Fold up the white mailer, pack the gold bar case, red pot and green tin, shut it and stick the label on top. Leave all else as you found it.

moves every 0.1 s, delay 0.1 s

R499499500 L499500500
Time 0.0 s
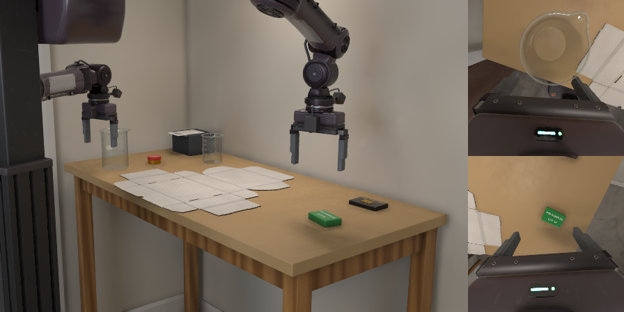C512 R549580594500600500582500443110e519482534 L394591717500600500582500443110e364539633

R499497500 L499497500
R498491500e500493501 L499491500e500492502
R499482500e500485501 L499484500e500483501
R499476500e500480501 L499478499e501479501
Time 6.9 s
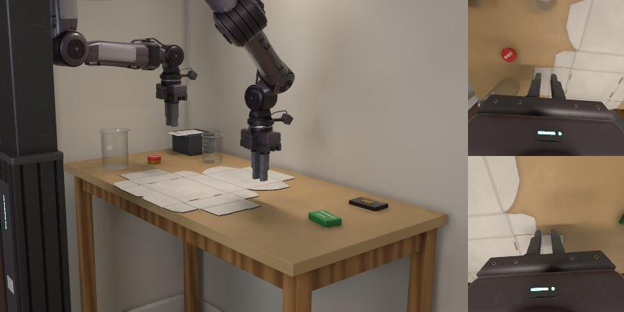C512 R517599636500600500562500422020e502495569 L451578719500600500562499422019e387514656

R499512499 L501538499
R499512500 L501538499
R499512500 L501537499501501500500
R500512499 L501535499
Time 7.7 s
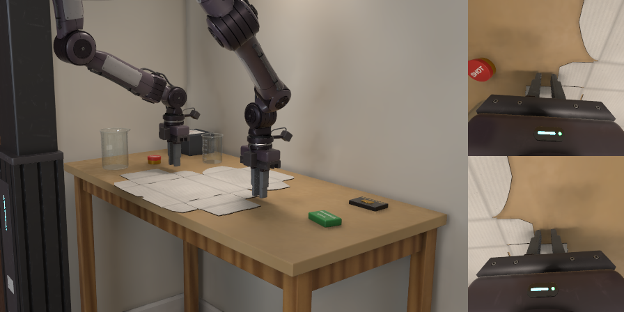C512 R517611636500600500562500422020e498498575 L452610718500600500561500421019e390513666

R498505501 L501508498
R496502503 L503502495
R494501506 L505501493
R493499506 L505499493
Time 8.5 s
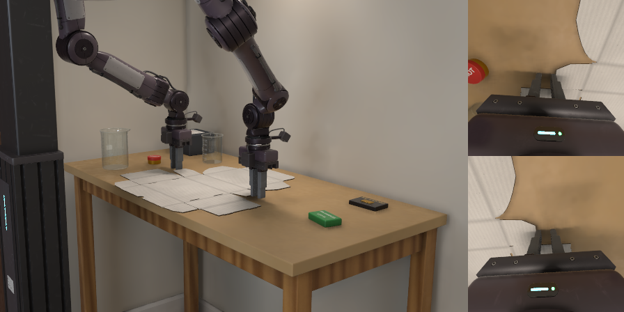C512 R516610637501600499561499421019e497498577 L454610717499600501562501421018e391513666

R491482509 L506483489
R498505500 L499506499
R506526491 L492527508
R503524495 L496524504
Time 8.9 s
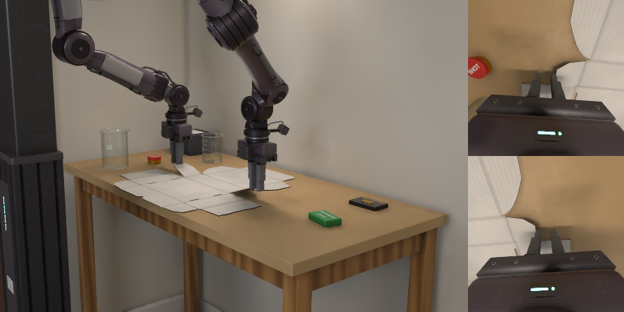C512 R516610637500600500561499421020e497498576 L453610717500600501562501421019e391513666

R497509503 L502508497
R495496503 L504496492
R496490500 L504490490
R497484501e507496495 L508485486
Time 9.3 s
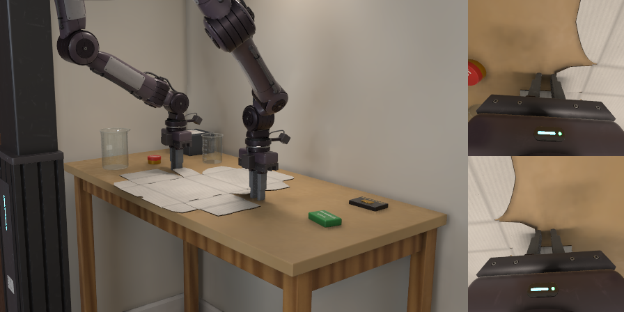C512 R516611637501600499561499421019e497498576 L454611716500600501562501421018e391513666

R497482502 L512483483
R497481504 L515483480
R496482505 L517483477
R494483506 L519485473
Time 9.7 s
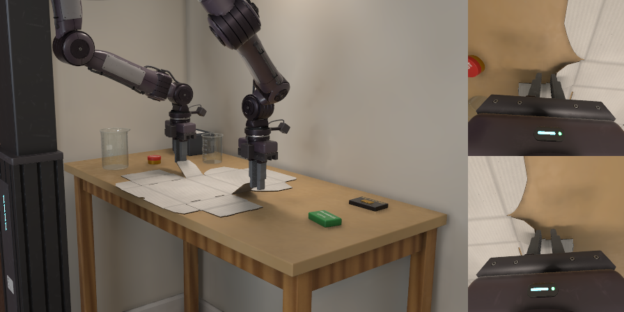C512 R515604638501600500561499421019e499497574 L459604711500600501562501421018e390513663

R493486507 L520487471
R492488509 L522490468
R491490511 L523491469
R486497515 L521497472
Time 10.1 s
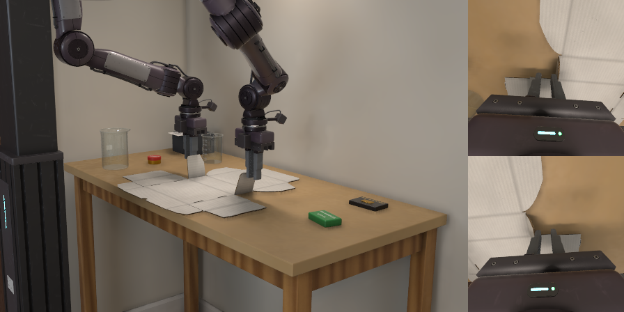C512 R513598641500600500561500421019e500497573 L468599698500600500561500421019e391514659

R483505520 L518505475
R483515520 L515515479
R485523517 L513523483
R489525511 L509524488
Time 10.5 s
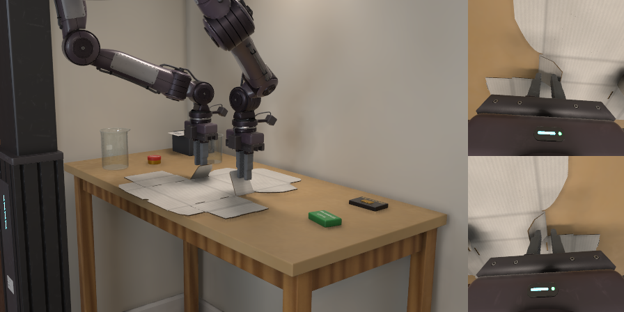C512 R506603649500600500561500421020e496498580 L476603688500600501561500421019e396513659

R494521507 L505520492
R497512502 L501512496
R498501500 L500502498
R499485498 L499486499
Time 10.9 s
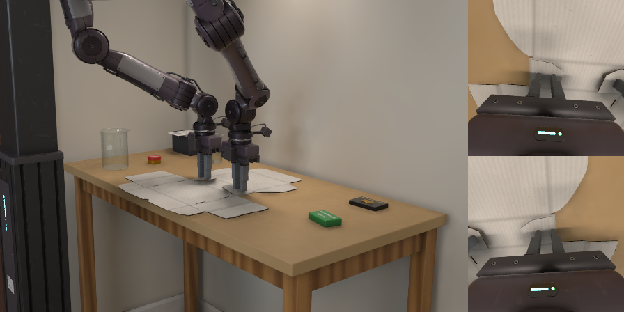C512 R504610652500600500561500421019e491498589 L478610686500600500562500421019e402512659

R500470496e515497482 L497470500
R502457488e520495472 L489457503
R501453477 L478453506
R497469459 L459469507
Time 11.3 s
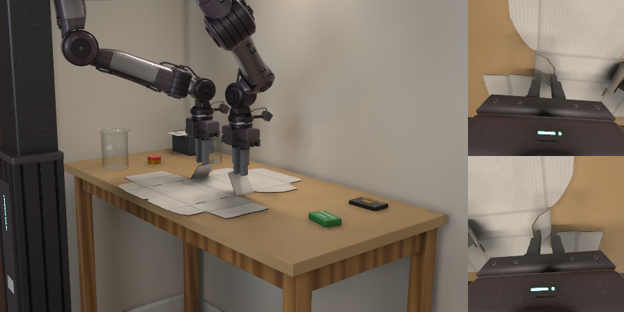C512 R505596649500600500561500421020e496498580 L475596687500600500561500421019e395513657

R493489444 L443489507
R490501437 L436500505
R487504438 L437504503
R482510442 L439510497
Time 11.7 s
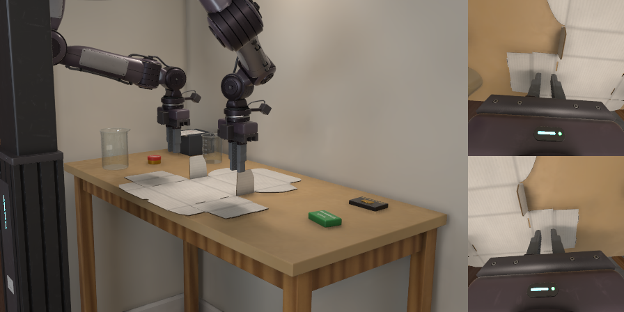C512 R500592622500600500561500421020e499496550 L448592689500600500561500421019e371512647

R476516446 L441516490
R470521452e494490465 L446520484
R468522459 L452522480
R473519468 L462519482
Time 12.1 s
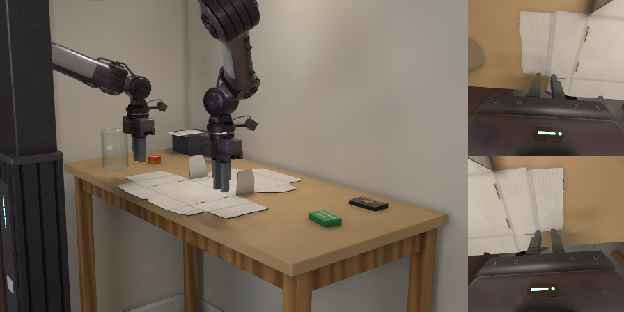C512 R489600601500600500561500421020e496492534 L425600683500600500561500421019e357506638

R480514477 L472515487
R490507488 L485508494
R497502497
hold
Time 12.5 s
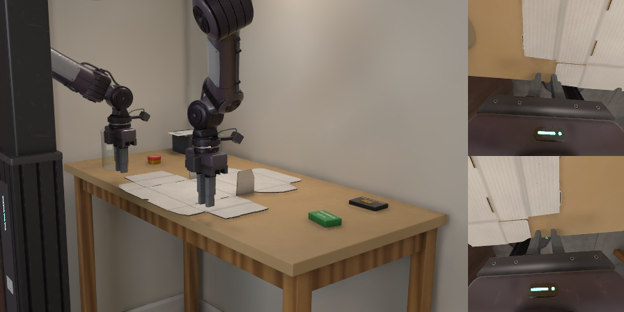C512 R483604595500600500561500421020e494491530 L417604679500600500561500421019e353503636

hold
R497506502 L498506500
R494513504 L497513500
R492517505 L497518500
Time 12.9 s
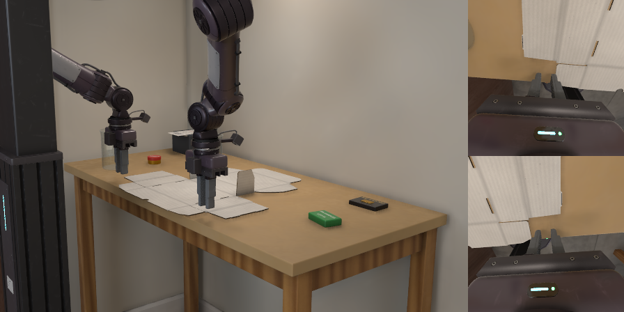C512 R483606595500600500562500421020e494492531 L417606680500600500561500421019e353503636

R493518506 L498518500
R495514505 L499514500
R496508503 L501508499
R496503504 L503503495
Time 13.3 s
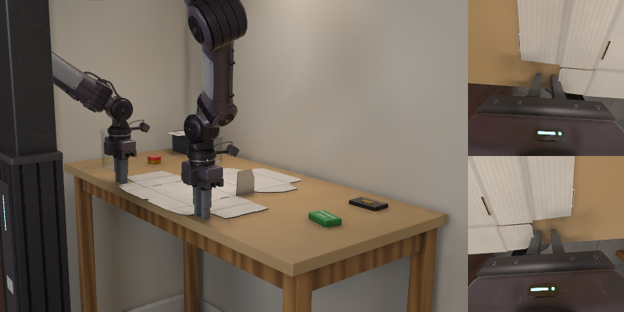C512 R481613598500600500561500421020e491496535 L417613680500600500561500421019e355505638

R494501506 L504502493
R494499506 L505500493
R497496504 L504496494
R497488504 L504489494
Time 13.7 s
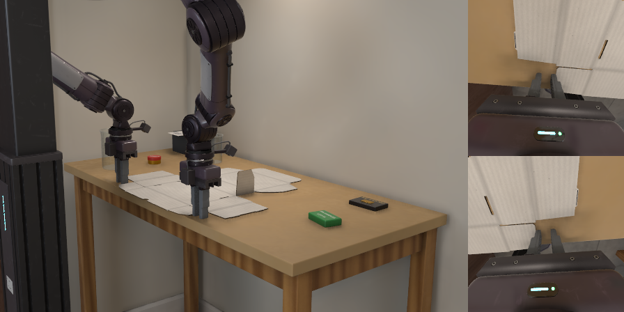C512 R480612599501600499561499421019e491497536 L418612679499600501562501421018e355505639

R494481505 L504482492
R491479508e504496497 L506479489
R491483509 L506484490
R499505500 L499506500
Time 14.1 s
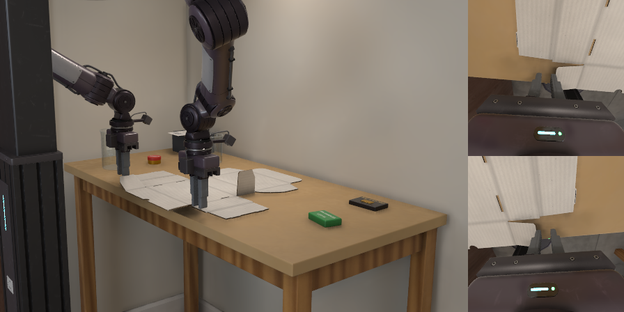C512 R479605600501600499561499421018e492496535 L419605677499600501562502421018e353504637

R506526491 L492527509
R503523495 L495524504
R497508503 L502509497
R495496505 L503497494
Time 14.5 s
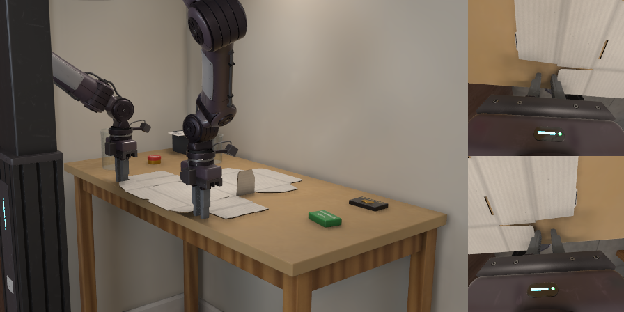C512 R480613599500600500561500421019e491497536 L418613679500600500561500421019e355505638

R495490504 L503491494
R493485506 L505485492
R491483509 L507483490
R489482511 L508482488
